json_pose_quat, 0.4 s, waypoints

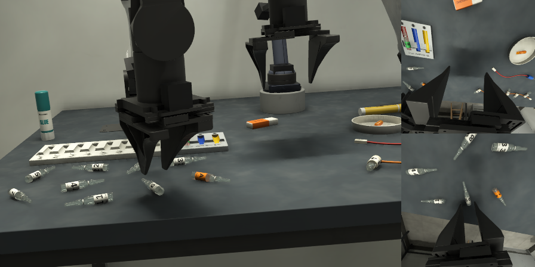R 466 -263 40, -2 0 -100, -45 90 1, 26. L 269 -48 108, 3 3 -100, 2 100 3, 75. Camera 1046 -216 218, -97 3 -24, 4 100 -7
{"right": {"position": [0.466, -0.263, 0.040], "rotation": [0.009, 0.229, -0.973, -0.001], "gripper": 0.026}, "left": {"position": [0.269, -0.048, 0.108], "rotation": [0.014, 0.009, 1.000, 0.017], "gripper": 0.075}}

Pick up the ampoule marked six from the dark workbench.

{"right": {"position": [0.468, -0.263, 0.012], "rotation": [0.002, 0.233, -0.973, 0.000], "gripper": 0.023}}
